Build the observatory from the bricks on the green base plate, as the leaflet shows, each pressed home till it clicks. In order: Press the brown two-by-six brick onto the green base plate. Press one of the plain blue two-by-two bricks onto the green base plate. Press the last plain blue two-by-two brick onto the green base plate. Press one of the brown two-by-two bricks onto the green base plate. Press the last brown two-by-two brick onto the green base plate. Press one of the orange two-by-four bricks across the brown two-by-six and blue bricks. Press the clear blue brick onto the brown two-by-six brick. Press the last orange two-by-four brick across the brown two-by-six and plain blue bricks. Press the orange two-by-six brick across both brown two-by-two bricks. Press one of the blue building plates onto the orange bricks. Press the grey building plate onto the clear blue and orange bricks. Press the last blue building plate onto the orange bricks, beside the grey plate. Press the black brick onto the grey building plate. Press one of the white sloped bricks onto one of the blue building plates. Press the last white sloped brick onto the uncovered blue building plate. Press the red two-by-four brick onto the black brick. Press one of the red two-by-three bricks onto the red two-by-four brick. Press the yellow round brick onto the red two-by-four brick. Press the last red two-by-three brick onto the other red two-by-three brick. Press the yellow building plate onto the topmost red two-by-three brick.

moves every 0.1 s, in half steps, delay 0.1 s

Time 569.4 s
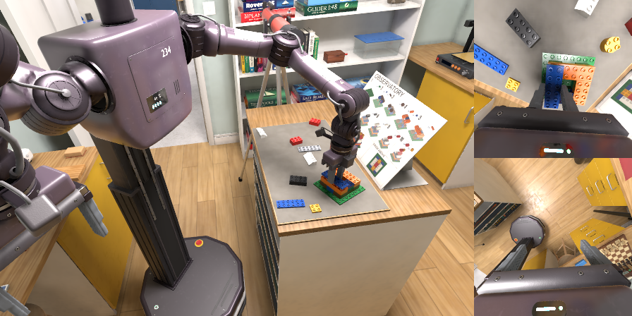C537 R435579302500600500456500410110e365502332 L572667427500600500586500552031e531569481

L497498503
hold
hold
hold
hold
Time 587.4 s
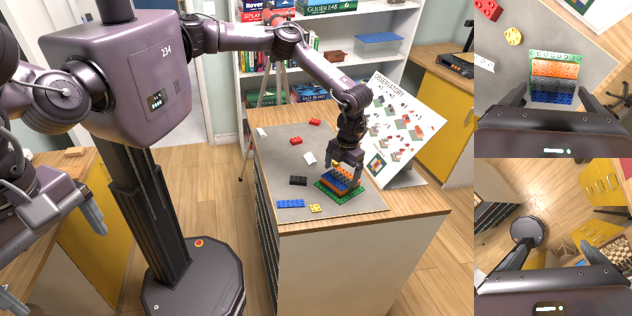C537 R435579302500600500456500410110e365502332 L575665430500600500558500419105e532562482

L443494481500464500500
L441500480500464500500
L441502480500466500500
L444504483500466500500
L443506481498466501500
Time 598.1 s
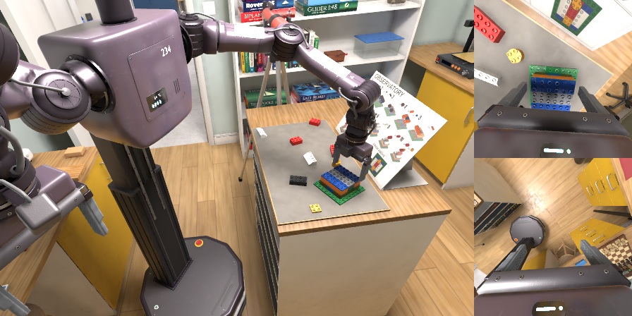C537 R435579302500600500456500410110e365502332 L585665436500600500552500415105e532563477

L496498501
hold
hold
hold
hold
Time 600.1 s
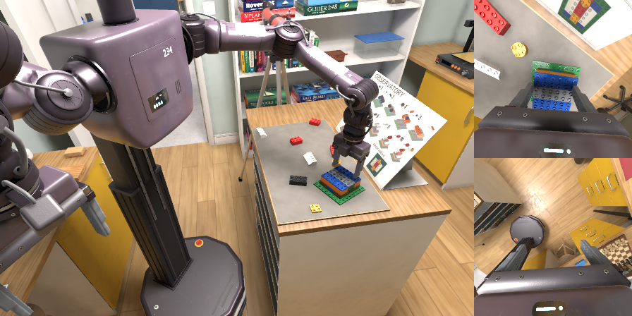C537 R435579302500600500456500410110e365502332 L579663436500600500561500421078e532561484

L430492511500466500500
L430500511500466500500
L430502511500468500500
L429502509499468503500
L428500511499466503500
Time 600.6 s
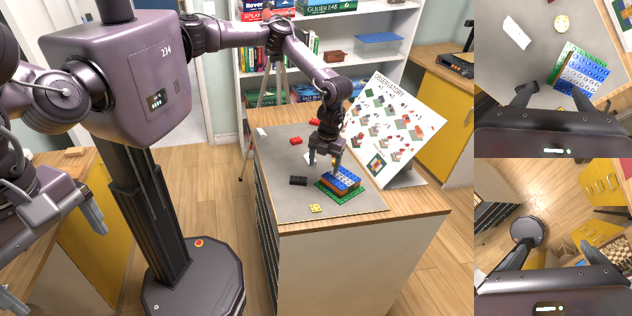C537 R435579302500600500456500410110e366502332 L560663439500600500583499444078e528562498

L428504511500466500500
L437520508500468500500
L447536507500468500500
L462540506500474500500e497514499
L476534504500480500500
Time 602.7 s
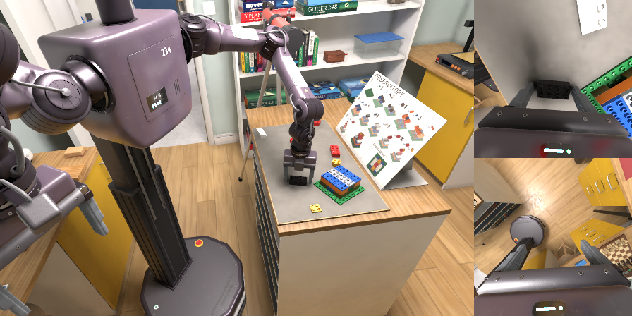C537 R435579302500600500456500410110e366502332 L543679441500600500597500477078e524569501

L498498501500500500471
hold
hold
hold
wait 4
L499496503
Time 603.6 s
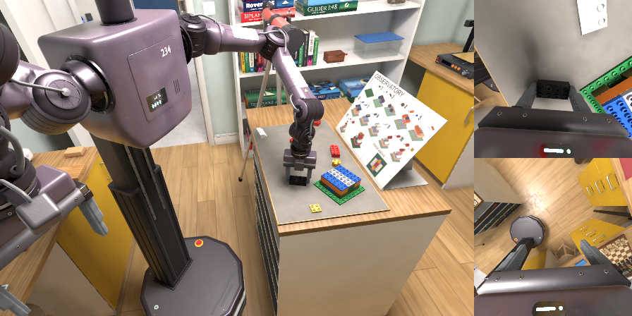C537 R435579302500600500456500410110e366502332 L543679441500600500597500477063e524569501

L501492502500502500500
L504480501500508500500
L508464499500516500500
L518450496500526500500
L527444493500532500500
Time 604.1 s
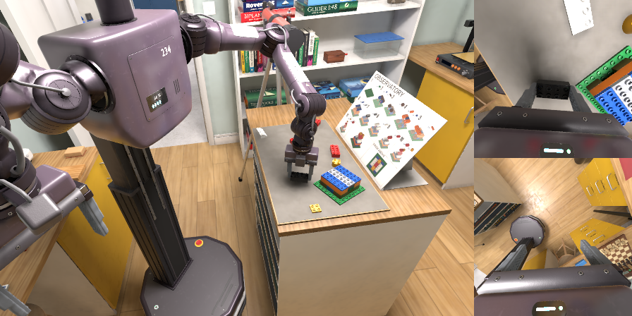C537 R435579302500600500456500410110e366502332 L545672441500600500594500465063e525566502

L537446490500532500500
L545454489500532500500
L554472486500532500500
L562488484500534500500e519490456
L566496482500534500500e519490449
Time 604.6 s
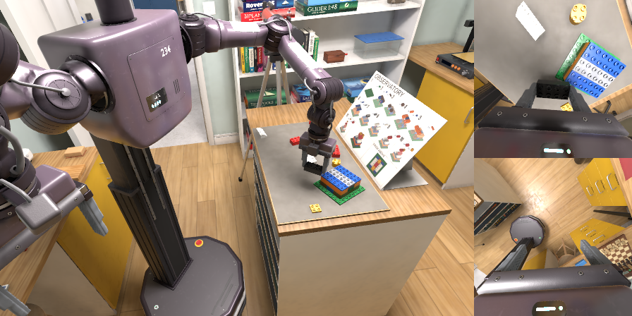C537 R435579302500600500456500410110e366502332 L559662437499600500578500437063e528561496

L566498484499532498500e518494448
L565500485501532497500
L561500486499532498500
L547506489499526498500
L531510492499520498500
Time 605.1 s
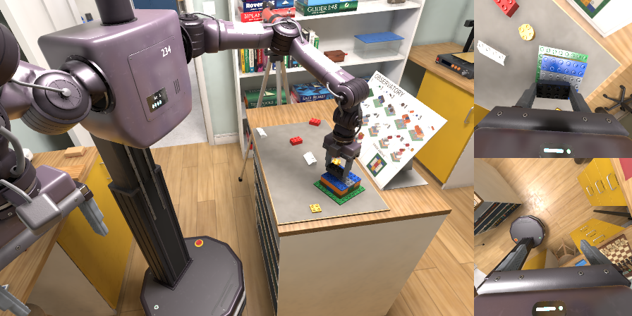C537 R435579302500600500456500410110e365502332 L576663433500600500556500417063e532561483

L516508497500512500500
hold
hold
hold
hold
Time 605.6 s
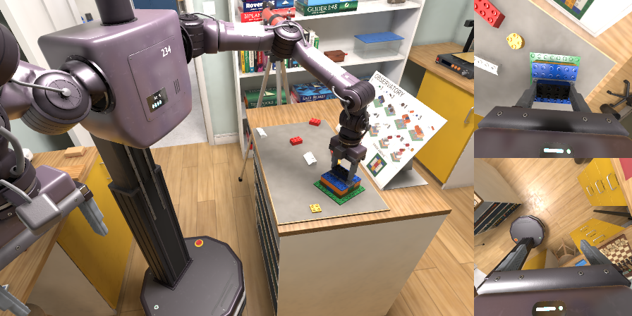C537 R435579302500600500456500410110e365502332 L579664432500600500552500414063e532561480

hold
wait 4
L498504501
L498508501
L498506501
L498504501
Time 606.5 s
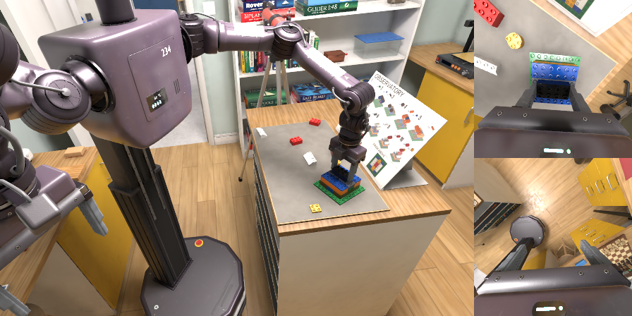C537 R435579302500600500456500410110e365502332 L579665432500600500552500415063e532562479

hold
L496502499
L498502501
L500502500
L499502503
hold
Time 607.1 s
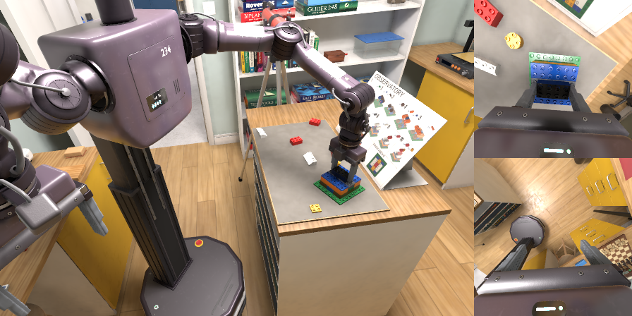C537 R435579302500600500456500410110e366502332 L579666432500600500552500414063e532562479

hold
L498504501
L498510501
L498518501
L498522501
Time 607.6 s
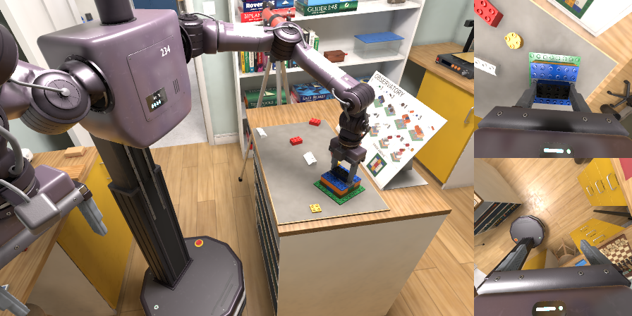C537 R435579302500600500456500410110e366502332 L579666432500600500552500414063e532562478

L498526501
hold
hold
hold
hold
L497510503
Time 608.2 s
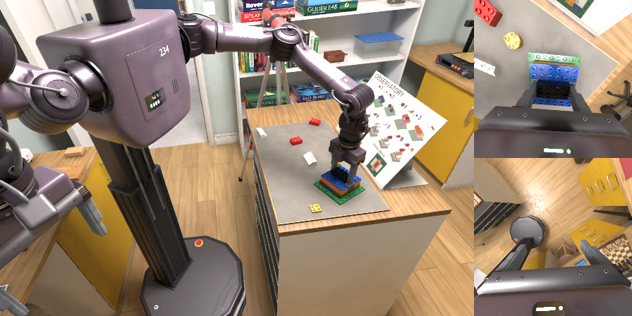C537 R435579302500600500456500410110e366502331 L579667432500600500552500415063e532563477

L497502503500500500510
L496500501
hold
hold
hold
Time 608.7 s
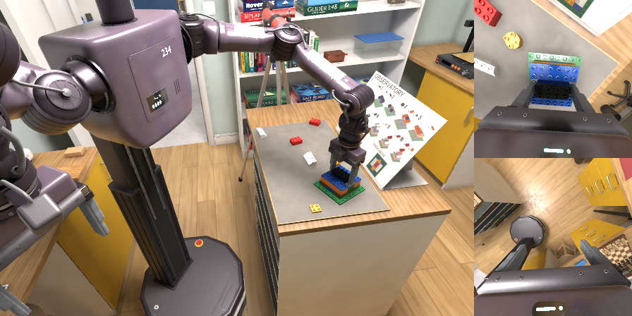C537 R435579302500600500456500410110e366502332 L579667432500600500552500414073e532563479

hold
L499494503
L501480502
L497464505498502501507
L488458527498508501500
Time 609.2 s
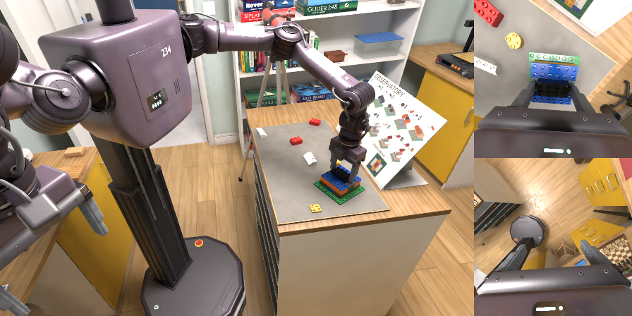C537 R435579302500600500456500410110e365502332 L579663432500600500551500414073e532561480

L478464554500514500500
L465478579500520500500
L458496596500522500500
L457518599500524500500e470492580
L461534591500524500500e469498565
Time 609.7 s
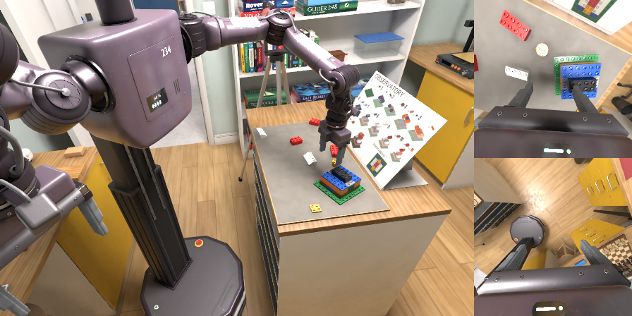C537 R435579303500600500456500410110e365502332 L569659453500600500534499406080e526556503

L463544586500522500500e471506554
L465548579501522502500
L472542562500518500500
L480532540500512500500
L488516521500506500500
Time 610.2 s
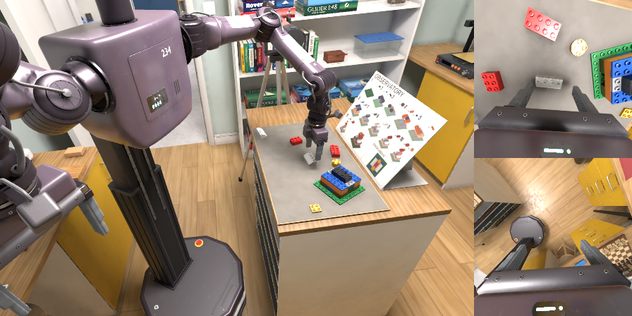C537 R435579302500600500456500410110e366502332 L562671471500600500517500401080e519558514

hold
L498498501
hold
hold
hold
L500508500
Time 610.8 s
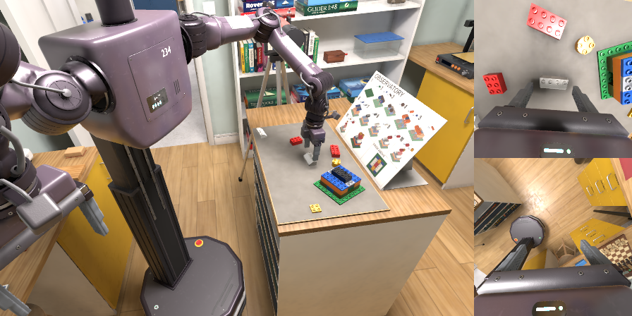C537 R435579302500600500456500410110e366502332 L561671472500600500516500401080e519558515

L499518498
L499526498
L499528498
L498524501
L498514501
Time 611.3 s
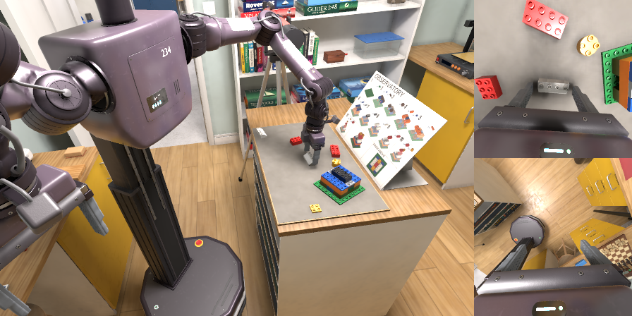C537 R435579302500600500456500410110e366502332 L561678472500600500516500401080e520561512

L498506501
hold
hold
L498498501500500500469
hold
hold
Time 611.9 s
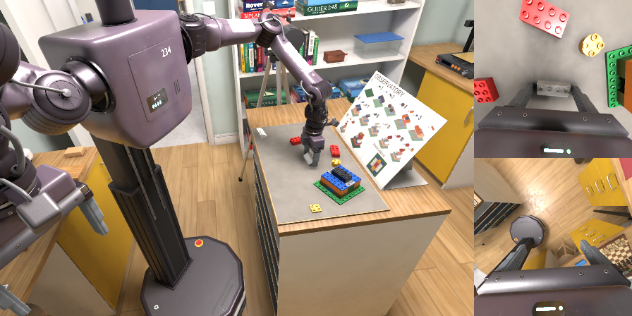C537 R435579302500600500456500410110e366502332 L561679472500600500516500401080e520561511

hold
hold
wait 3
L497496499
L499492498
L501480491499496498500
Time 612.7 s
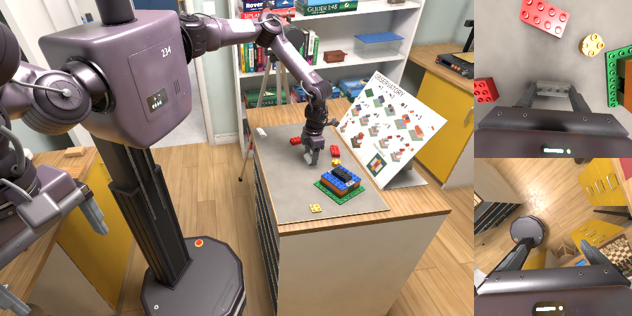C537 R435579302500600500456500410110e366502332 L561679472500600500516500401063e520561512

L503466478500492500500
L507454458500488500500
L510446436500484500500
L515442425502480499500
L516442421500480500500e530486450
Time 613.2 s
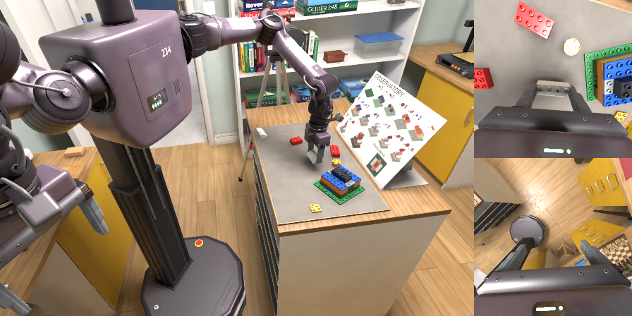C537 R435579302500600500456500410110e366502332 L564668461500600499527499404063e524558507

L515448419500480500500e530488444
L517458418500480500500e528494438
L518478414500480500500e528504425
L517494412500482500500e527510415
L513508426500484500500e520514422
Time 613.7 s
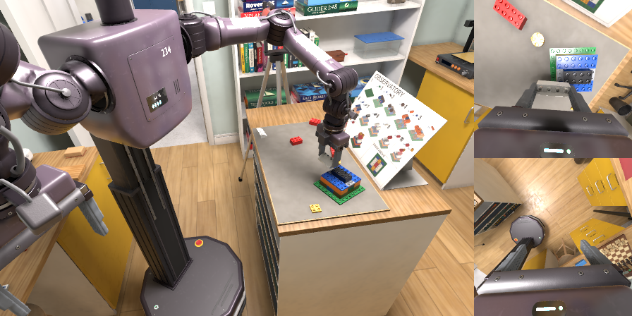C537 R435579302500600500456500410110e366502332 L569657437500600500545500411063e531557489

L510518448499488498500
L504526475
L501526496498498501500
L497518505
L497510505
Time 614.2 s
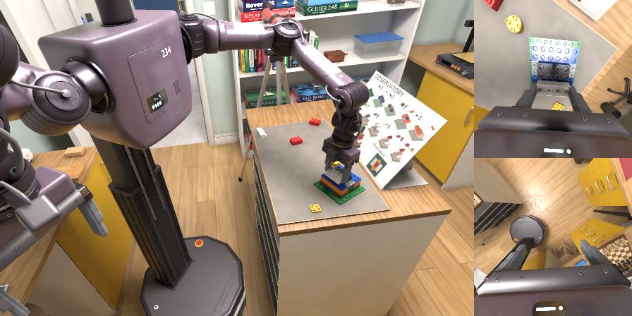C537 R435579302500600500456500410110e365502332 L572663427500600500552500415063e532561481

L499504503
hold
hold
hold
L499498503
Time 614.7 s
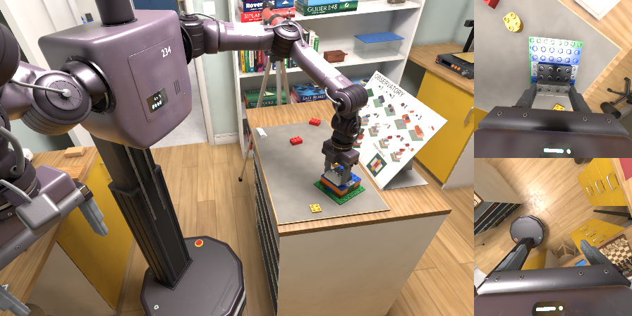C537 R435579302500600500456500410110e366502332 L572664427500600500552500414063e532561481

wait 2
L501502504
L504506507
L502508506
hold
L498502501502500499500
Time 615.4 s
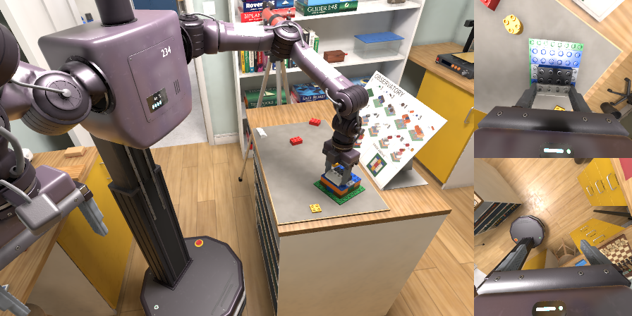C537 R435579302500600500456500410110e366502332 L572666428500600499552500414063e532562481

hold
hold
L501500502
hold
L499500504
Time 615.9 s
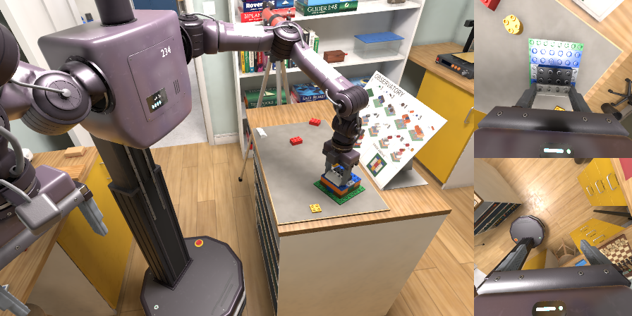C537 R435579302500600500456500410110e366502332 L572666428500600500552500414063e532562480

L499502503
hold
L499510503
L499516503
L499522503
L499526503
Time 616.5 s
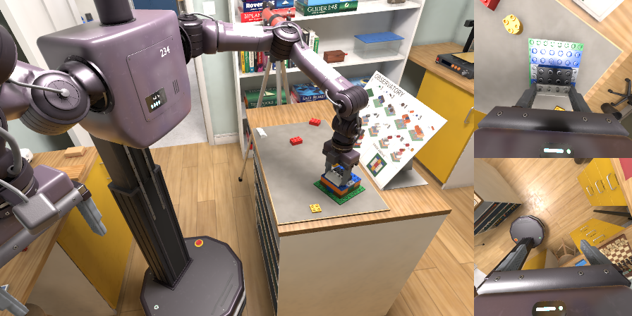C537 R434579302500600500456500410110e366502332 L572666428500600500552500414063e532562479

L499526503
hold
hold
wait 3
L499510503
L499502503498500501510
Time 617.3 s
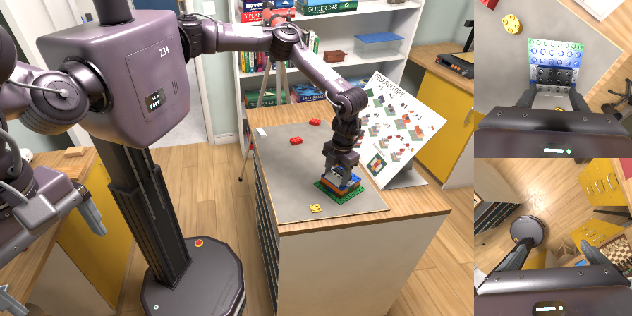C537 R435579302500600500456500410110e366502332 L572666428500600500552500414063e532563479

L498500501
hold
hold
hold
hold
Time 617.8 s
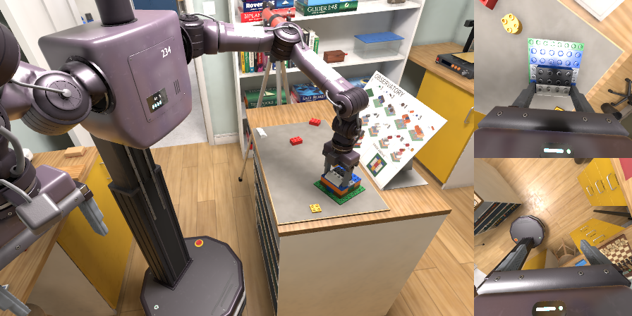C537 R435579302500600500456500410110e366502332 L572667428500600500552500414073e532563480

L499494503
L499480503
L496466506500500500507
L483466525500502500500
L471474547500506500500
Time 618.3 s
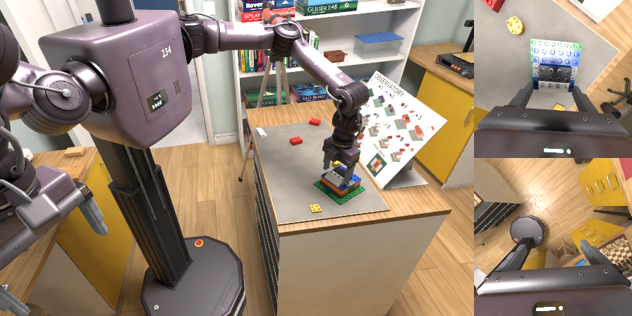C537 R435579302500600500456500410110e365502332 L571661430500600500551500414080e532560484

L459486573500506500500
L451496588500506500500
L446504592500508500500e468486582
L446510592500508500500
L447512589500506500500
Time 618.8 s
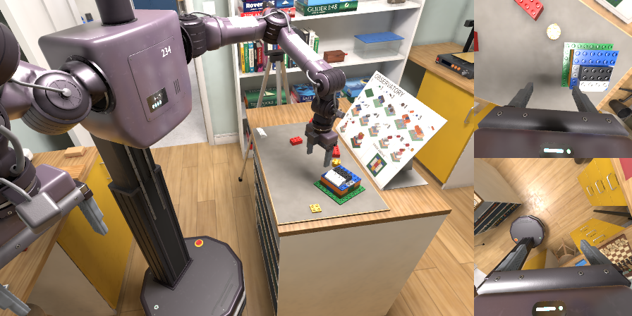C537 R435579302500600500456500410110e366502332 L558660452501600500545500411080e523556508

L447512589501506502500
L447512589501508502500
L446514592500508500500
L446514592500506500500
L446512592500506500500
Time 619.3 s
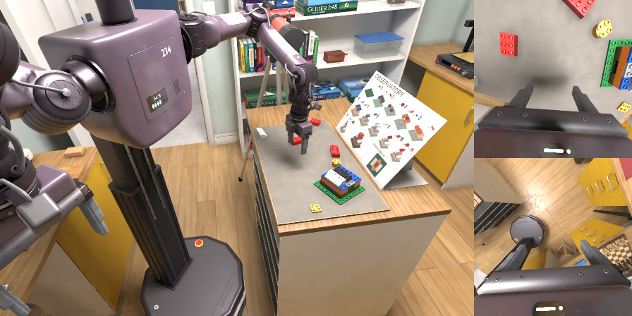C537 R435579302500600500456500410110e366502332 L543664477500600500539500408080e506555528

L447512589500508500500
L447512589500508500500
L447512589500506500500
L447512589500506500500
L447512589500508500500
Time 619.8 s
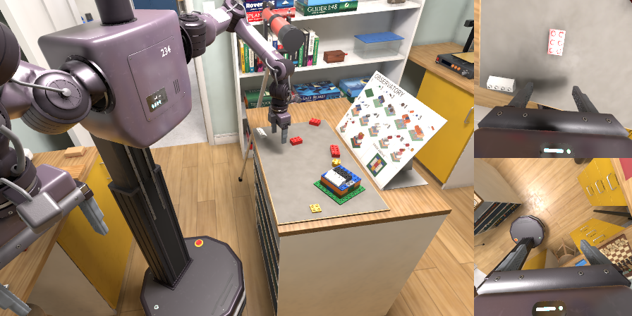C537 R435579302500600500456500410110e366502332 L529668502500600500533500406080e485551540

L447512587500508500500e428486524
L448512585500506500500
L454512578500504500500
L462508563500504500500
L475504544500504500500
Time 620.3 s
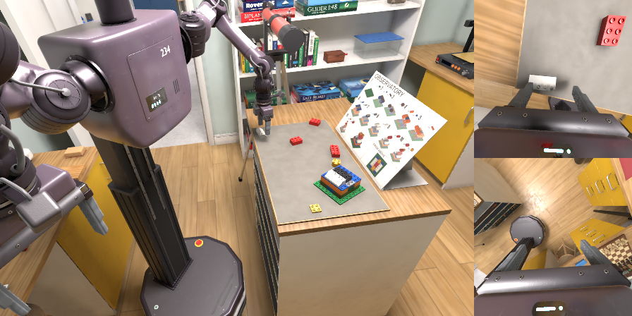C537 R435579303500600500456500410110e366502332 L516671524500600500527500404080e469547544

L486502521
hold
hold
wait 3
L497500499
hold
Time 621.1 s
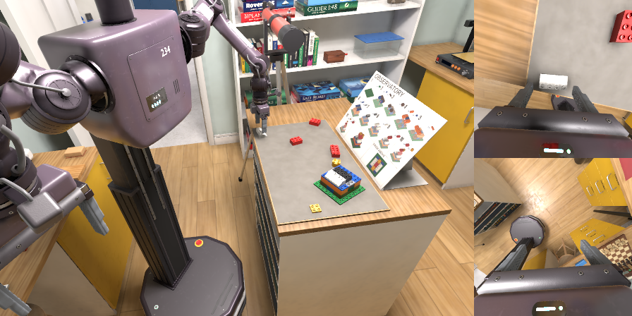C537 R435579303500600500456500410110e366502332 L515672527500600500526500404080e468546544

L497498499
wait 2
L497508499
L497518497
L499524498e516514499
L500528500
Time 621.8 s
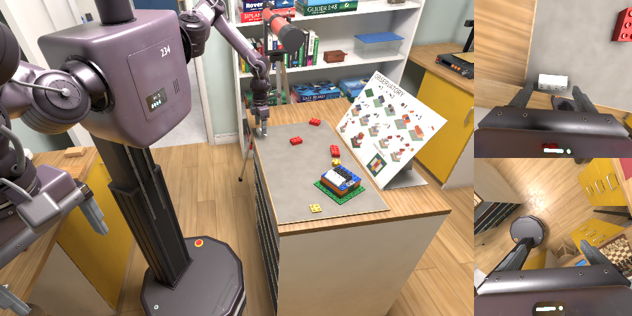C537 R435579302500600500456500410110e366501331 L514674526499600500527500404080e470548544

L498524501
L496516499
L497506499
hold
hold
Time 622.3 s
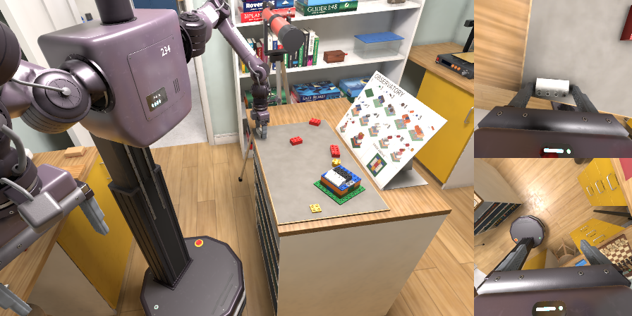C537 R435579303500600500456500410110e366501331 L514679526500600500526500404080e474549544

L498498501502500499469
hold
hold
hold
hold
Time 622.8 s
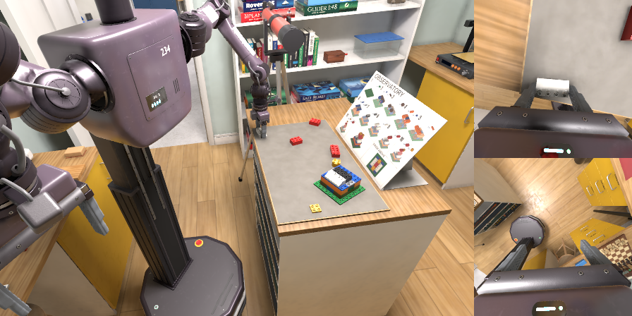C537 R435579302500600500456500410110e366501331 L514679526500600500526501404063e474549543

hold
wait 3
L499494498
L508482487
L518474473499498498500
L536474450499496498500
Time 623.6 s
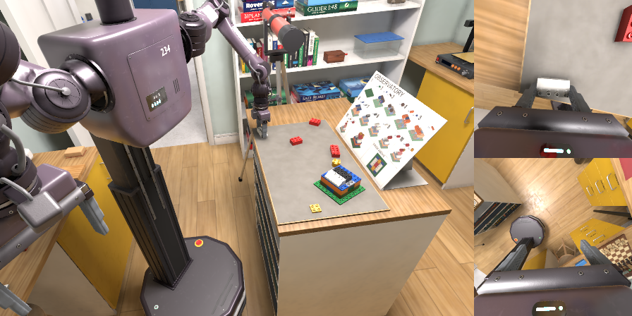C537 R435579303500600500456500410110e366501331 L517676523500600500527500404063e473549544

L551478431500494500500
L560480419501492502500
L563480416500492500500
L563480418500494500500
L563478418500494500500
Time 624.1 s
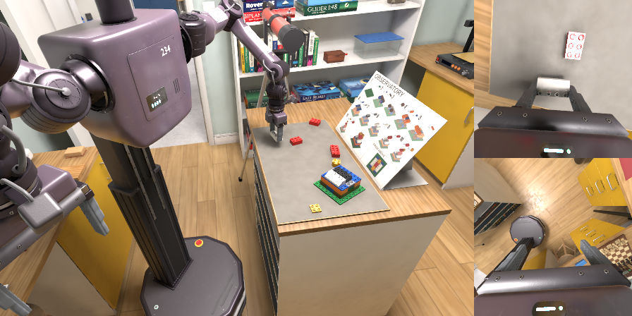C537 R435579302500600500456500410110e366501331 L534670502500600500533500406063e490553538

L563478416500492500500
L563478416500492500500
L561480417500494500500
L563480416499494498500
L563478416499492498500e567502436
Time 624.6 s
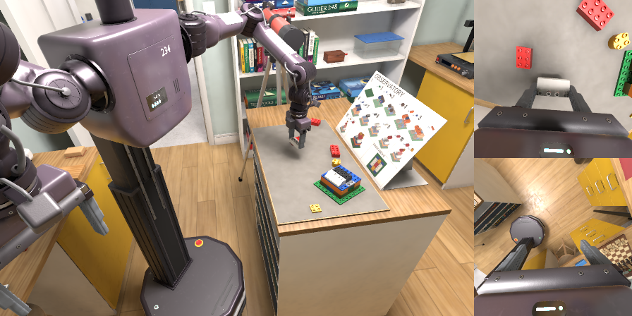C537 R435579302500600500456500410110e366501332 L552665479500600500540500408063e509556525

L563478416500492500500e567496427
L563478416500494500500e562502420
L561478417500494500500e552508422
L561480417499492498500e548506417
L563482418499492498500e544504410
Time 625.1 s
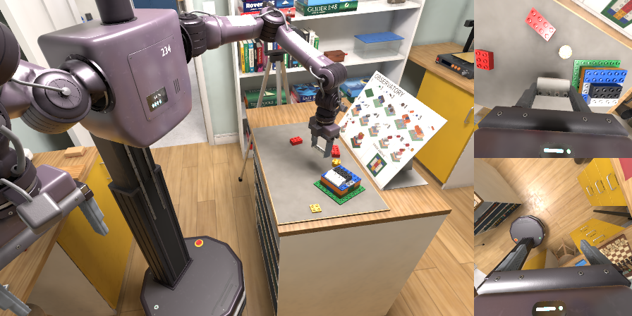C537 R435579302500600500456500410110e366502332 L570660455500600500546500411063e525556504

L561484419500494500500e540502398
L558492422500494500500
L548504436499494498500
L532518458499496498500
L516526480
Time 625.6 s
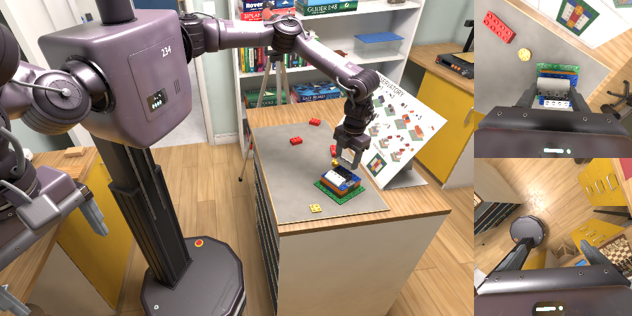C537 R435579302500600500456500410110e365502332 L585660436500600500551500414063e533559480

L503526497
L497520505
L499510504
hold
hold
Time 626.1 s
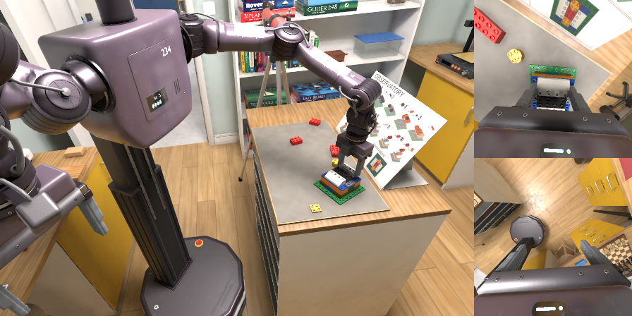C537 R435579302500600500456500410110e365502332 L586664436500600500551500414063e533562477

hold
hold
L497498503500498500500
hold
hold
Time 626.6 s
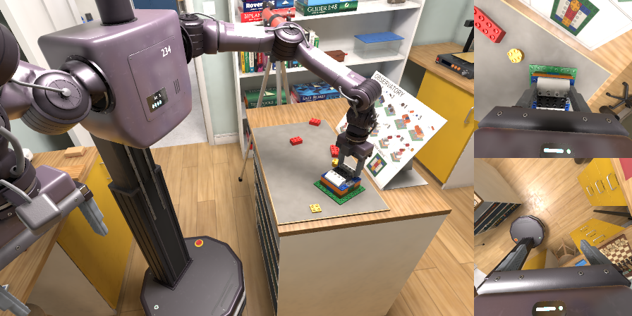C537 R435579302500600500456500410110e365502332 L586664436500600500552500415063e533562477

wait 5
L497498503
hold
L499498503
hold
hold
hold
hold
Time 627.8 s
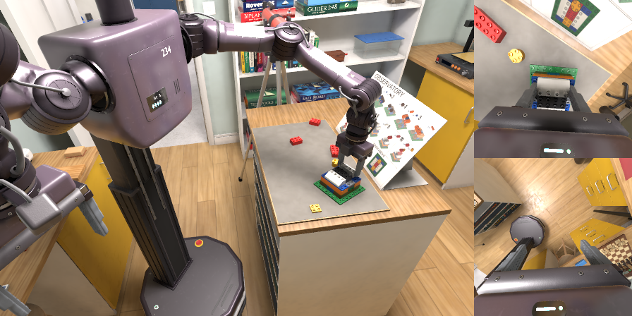C537 R435579302500600500456500410110e365502332 L586664436500600500552500415063e533562477

hold
L494502500
L491506499
L494506500
L496504501
L496502501
L496502499
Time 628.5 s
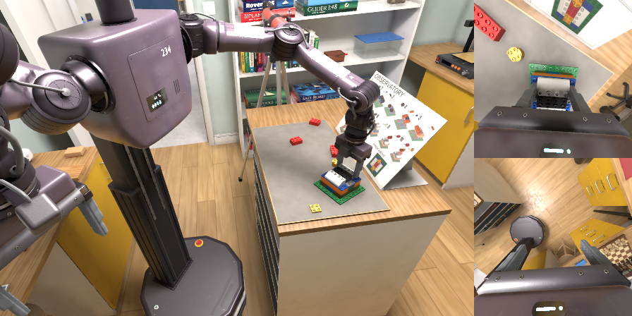C537 R435579302500600500456500410110e365502332 L585665435501600500552500415063e532562477

L497502499
L498502501
hold
L497502503
hold
L496504501
L498510501
